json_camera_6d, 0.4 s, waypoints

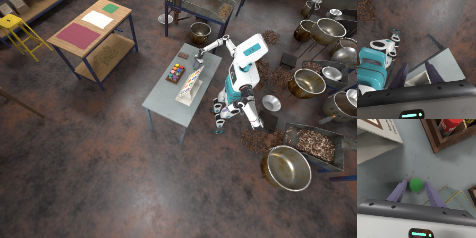R 221 -683 2097, -26 51 82, -52 -79 33, 64. L 445 -90 1464, -22 16 96, -85 46 -27, 57. Base. Camera 1615, 7 -42 -91
{"right": {"position": [0.221, -0.683, 2.097], "rotation": [-0.814, 0.346, -0.466, -0.522, -0.789, 0.325], "gripper": 0.064}, "left": {"position": [0.445, -0.090, 1.464], "rotation": [0.484, 0.874, -0.038, -0.847, 0.457, -0.271], "gripper": 0.057}, "base": [0.000, 0.000, 0.000]}

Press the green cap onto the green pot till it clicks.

{"right": {"position": [0.222, -0.683, 2.097], "rotation": [-0.816, 0.350, -0.459, -0.522, -0.788, 0.326], "gripper": 0.036}, "left": {"position": [0.445, -0.090, 1.464], "rotation": [0.483, 0.875, -0.038, -0.847, 0.457, -0.272], "gripper": 0.057}, "base": [0.000, 0.000, 0.000]}
